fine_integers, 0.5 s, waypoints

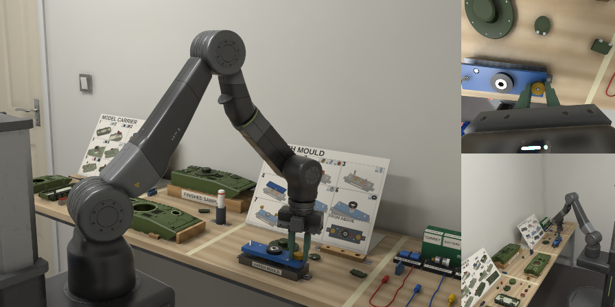R 510 -225 60, 0 -1 -100, 32 -95 0, 26. Base. Camera -489 -840 593, 74 64 -22, 66 -75 2
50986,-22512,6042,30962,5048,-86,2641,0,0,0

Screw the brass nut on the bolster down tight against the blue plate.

51043,-22560,6042,31035,4366,-47,3784,-1,26,3
